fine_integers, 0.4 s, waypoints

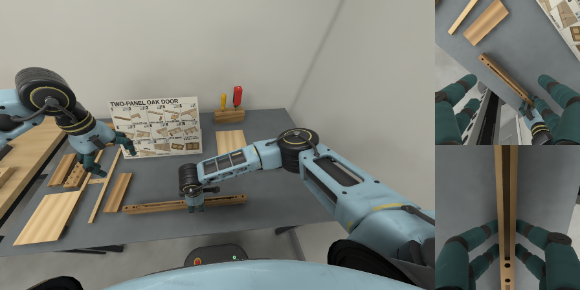R 329 56 49, 0 1 -100, -100 0 0, 12, tips 19 -14 130, 19 14 130, -19 14 131, -19 -14 131. L 399 273 300, 1 0 -100, 70 -71 1, 76, tips 19 46 131, 19 -46 131, -19 -46 131, -19 46 131. Base. Camera 129 -6 665, 62 -7 -78, -10 -99 0
32880,5580,4949,-22117,22218,56,1191,1860,-1435,13034,1857,1376,13045,-1857,1378,13056,-1857,-1437,13061,39873,27322,30021,29029,11907,98,7642,1890,4620,13059,1857,-4643,13124,-1857,-4631,13121,-1857,4605,13098,0,0,0

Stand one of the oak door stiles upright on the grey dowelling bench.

32860,5585,4810,-22112,22227,48,1407,1859,-1657,13054,1857,1597,13052,-1857,1597,13061,-1857,-1656,13067,37123,33690,27184,27693,14745,80,5012,1889,3153,13096,1857,-3357,13133,-1857,-3326,13132,-1857,3217,13109,2,-5,1
